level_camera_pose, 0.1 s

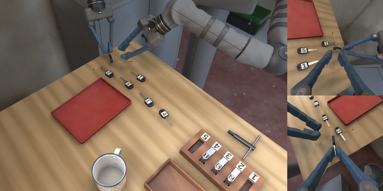R -121 646 733, 21 82 -54, -93 0 -37, 1. L -52 613 688, -73 68 -2, -31 -31 90, 20. Camera 1586, 2 78 62, 100 -3 0
R470661433521582446407500463001 L487653422427568498469469590020

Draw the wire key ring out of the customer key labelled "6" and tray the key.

R470661433521582446407500464000
